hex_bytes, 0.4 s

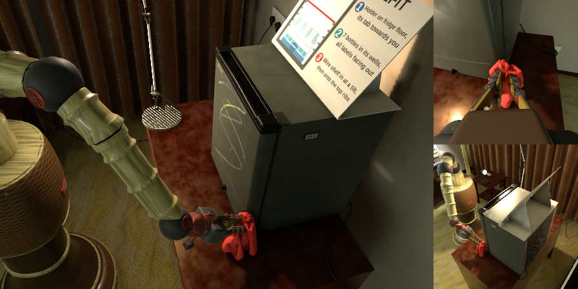R 111 902 587, 65 64 41, 54 0 -84, 15. Base. Camera 1780, 3 69 72, 100 -5 0

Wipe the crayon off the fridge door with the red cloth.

8625F7867800800800EFB7FF7FF7FC
